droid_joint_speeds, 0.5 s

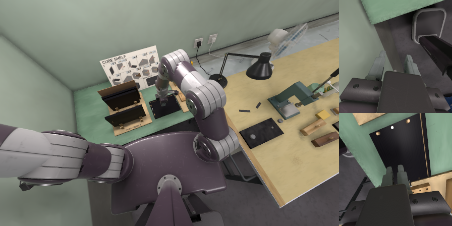R joints -20 47 33 79 2 20 -74, 441 -44 918, 1 1 -100, 100 5 1, 13. L joints 75 10 8 138 -1 24 -90, 124 435 1124, 0 0 -100, -26 -96 0, 45. Torso joints 860. Base. Camera 0 -9 1713, 41 -8 -91, -18 -98 0

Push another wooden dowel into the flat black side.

[0.61, 0.22, -0.15, -0.28, -0.02, 0.20, -0.27, 0.86, 0.00, 0.00, 0.00, 0.00, 0.00, 0.00, 0.00, 0.52, 0.000, 0.000, 0.000, 0.000]
